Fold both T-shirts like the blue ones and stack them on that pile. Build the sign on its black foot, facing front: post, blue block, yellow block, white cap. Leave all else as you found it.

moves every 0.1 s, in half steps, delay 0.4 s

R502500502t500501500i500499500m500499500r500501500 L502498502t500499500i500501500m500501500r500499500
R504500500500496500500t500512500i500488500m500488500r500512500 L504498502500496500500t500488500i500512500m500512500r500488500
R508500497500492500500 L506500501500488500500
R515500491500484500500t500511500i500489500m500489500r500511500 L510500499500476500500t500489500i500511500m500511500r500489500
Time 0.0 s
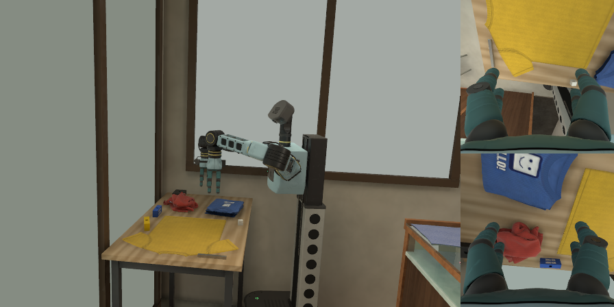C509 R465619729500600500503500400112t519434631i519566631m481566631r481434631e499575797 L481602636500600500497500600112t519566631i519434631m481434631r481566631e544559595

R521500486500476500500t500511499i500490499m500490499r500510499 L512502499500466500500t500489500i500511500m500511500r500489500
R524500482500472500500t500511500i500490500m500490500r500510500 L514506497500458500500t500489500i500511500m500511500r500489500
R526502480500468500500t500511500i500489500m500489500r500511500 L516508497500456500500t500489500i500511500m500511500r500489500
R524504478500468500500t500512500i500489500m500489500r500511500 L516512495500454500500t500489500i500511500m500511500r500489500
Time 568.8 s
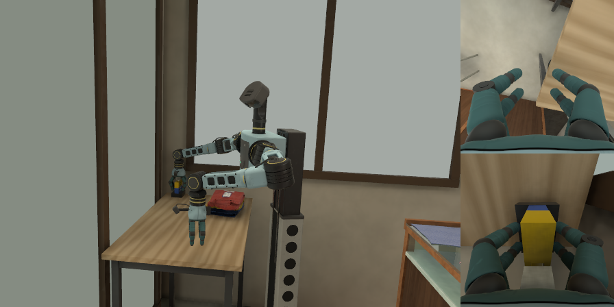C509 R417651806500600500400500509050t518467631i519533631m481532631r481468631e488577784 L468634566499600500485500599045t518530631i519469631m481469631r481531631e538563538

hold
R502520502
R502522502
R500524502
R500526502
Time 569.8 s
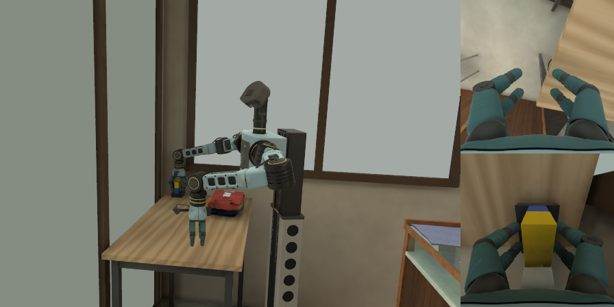C509 R417651806500600501400500509050t518467631i519533631m481532631r481468631e488577784 L469634565499600500485500599045t518530631i519469631m481469631r481531631e538563538

R498506504
hold
R498506504
hold
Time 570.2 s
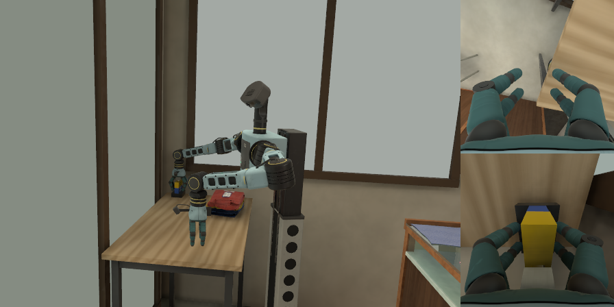C509 R418651806499600501400499509050t518467631i519533631m481532631r481468631e487578784 L469634565499600500485499599045t518530631i519469631m481469631r481531631e538563538

hold
hold
hold
R504490500t500495500i500505500m500506501r500494500
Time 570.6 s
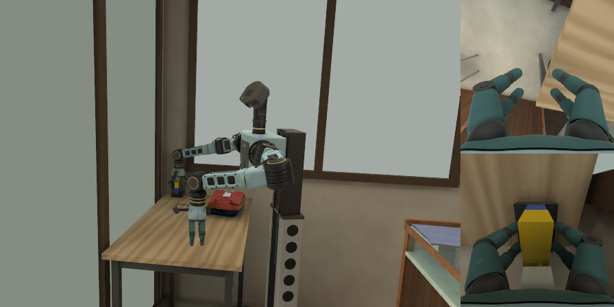C509 R417651806500600500400500509050t518467631i519533631m481532631r481468631e488577784 L468634566500600500485500599045t518530631i519469631m481469631r481531631e538563538

R504470498
R504442498498500500500m500505500
R504416498r500498500
R504400496
R504394494
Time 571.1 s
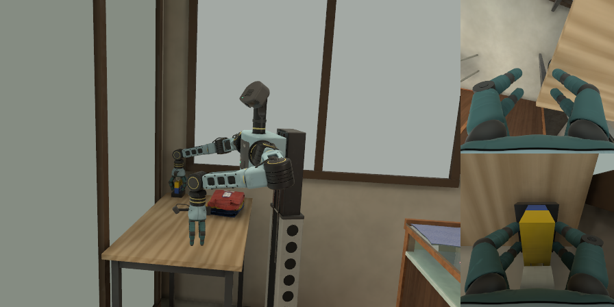C509 R417651806500600500400500509054t518465631i519535631m481535631r481465631e488576784 L468634566500600500485500599045t518530631i519469631m481469631r481531631e538563538

R503396484
R503402470500498500500
R504416450500496500500
R504432430
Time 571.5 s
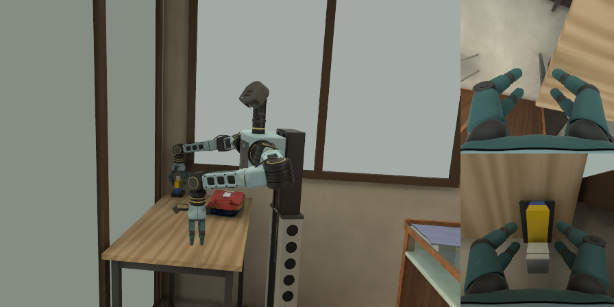C509 R418639806500600500400500509059t518462631i519538631m481538631r481462631e491571787 L468634566500600500485500599045t518530631i519469631m481469631r481531631e538563538

R506452412498494500500
R506468402
R507482396498494500500
R509490392
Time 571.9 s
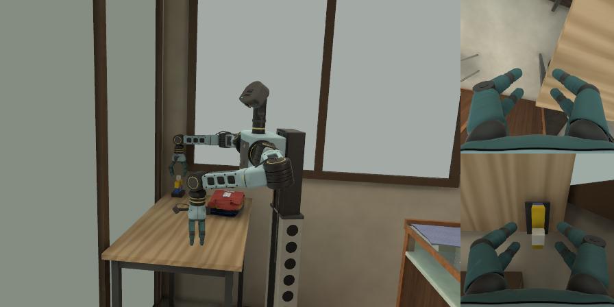C509 R418624801500600500400500508060t518462631i519538631m481538631r481462631e494566788 L468634566500600500485500599045t518530631i519469631m481469631r481531631e538563538

R511492393
R511494393498496500500
R511496393
R511496393498496500500
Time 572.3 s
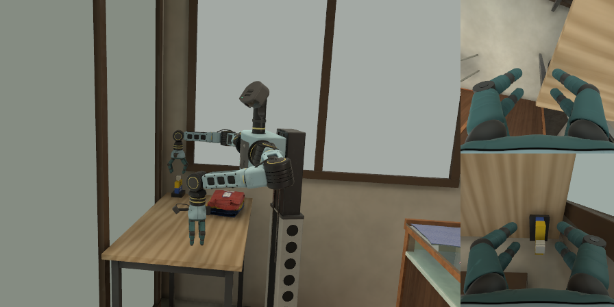C509 R418619786500600500400500505060t518462631i519538631m481538631r481462631e495565789 L468634566500600500485500599045t518530631i519469631m481469631r481531631e538563538

R511498393498496500500
R513498393
R513498393500496500500
R513498393500496500500
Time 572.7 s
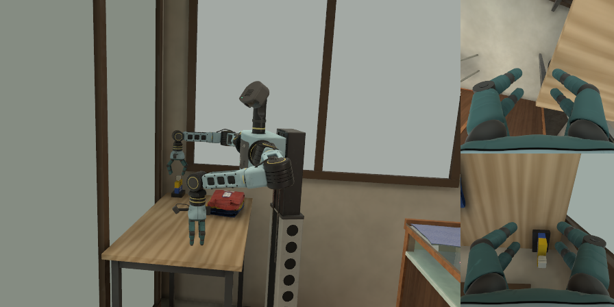C509 R420618770500600500400500504060t518462631i519538631m481538631r481462631e494566788 L468634566500600500485500599045t518530631i519469631m481469631r481531631e538563538

R513498393500496500500e460528478
R513500395498496500500
R513502395498496500500 L502500500
R515504395498496500500
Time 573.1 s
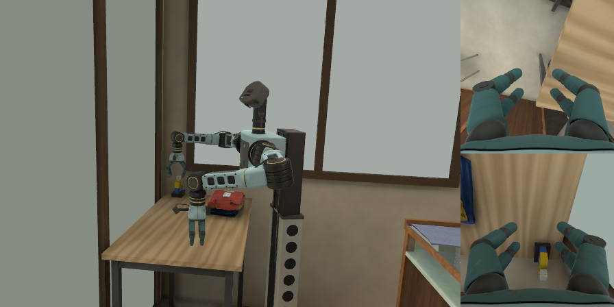C509 R422618754500600500400500502060t518462631i519538631m481538631r481462631e490570786 L468634566500600500485500599045t518530631i519469631m481469631r481531631e538563538

R515506395498496500500
R515506395498496500500
R515508401500496500500
R514508409500496500500
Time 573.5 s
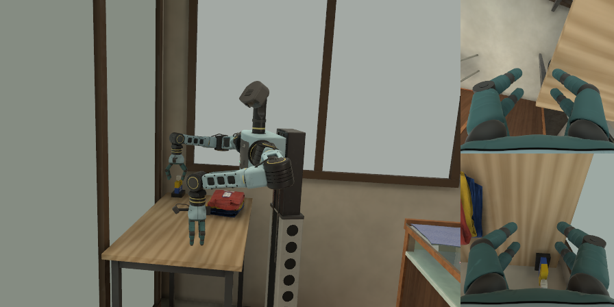C509 R424618737500600500400500500060t518462631i519538631m481538631r481462631e483575782 L468634566500600500485500599045t518530631i519469631m481469631r481531631e538563538

R512506425
R511504443
R507502464498498502500
hold
